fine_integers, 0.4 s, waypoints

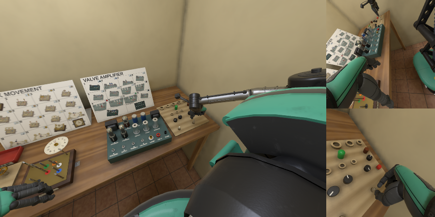R 335 -495 82, 1 0 -100, 26 -97 0, 1, tips 16 33 122, 16 55 123, 6 43 73, -10 40 65, -21 39 59. L 315 243 163, 0 0 -100, -26 97 0, 96, tips 15 12 123, 21 -106 124, 4 -106 125, -13 -107 122, -28 -104 102. Base. Head -37 42. Camera 74 -51 589, 58 -45 -68, -60 -80 1
33545,-49474,8246,31147,4066,139,112,1567,3307,12246,1650,5500,12303,611,4340,7332,-996,4027,6501,-2143,3944,5866,31546,24252,16286,4085,-31141,31,9600,1507,1201,12308,2108,-10567,12423,400,-10620,12530,-1252,-10690,12154,-2813,-10437,10222,0,0,0,-6449,7325

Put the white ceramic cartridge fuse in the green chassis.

32903,-50993,6446,31121,4044,171,0,1581,3821,12219,1624,5501,12257,603,4335,7341,-1001,3984,6491,-2147,3953,5858,31679,24237,16335,4083,-31138,23,9600,1507,1201,12308,2108,-10566,12423,400,-10620,12530,-1252,-10690,12154,-2813,-10438,10222,32,-1,4,-6409,7286
